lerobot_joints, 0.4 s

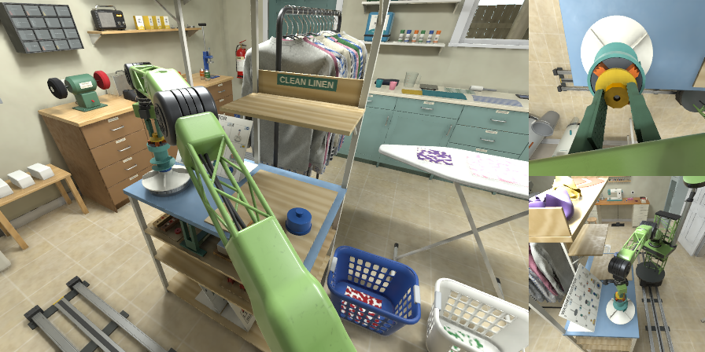R joints -18 54 39 0 87 47, 1055 325 253, 0 0 -100, -49 -87 0, 29. Torso joints 566. Base. Head -17 33. Camera 25 169 667, 80 -25 -55, -29 -96 0
{"j1.pos": -18.1, "j2.pos": 54.0, "j3.pos": 39.2, "j4.pos": 0.2, "j5.pos": 86.9, "j6.pos": 47.1, "grip.pos": 28, "t1.pos": 565.7, "forward.pos": 0.0, "left.pos": 0.0, "turn_left.pos": 0.0, "pan.pos": -17.1, "tilt.pos": 33.1}

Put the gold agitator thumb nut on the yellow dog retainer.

{"j1.pos": -18.1, "j2.pos": 54.1, "j3.pos": 39.0, "j4.pos": 0.0, "j5.pos": 86.9, "j6.pos": 85.7, "grip.pos": 0, "t1.pos": 565.7, "forward.pos": 0.1, "left.pos": 0.0, "turn_left.pos": 0.0, "pan.pos": -17.1, "tilt.pos": 33.1}
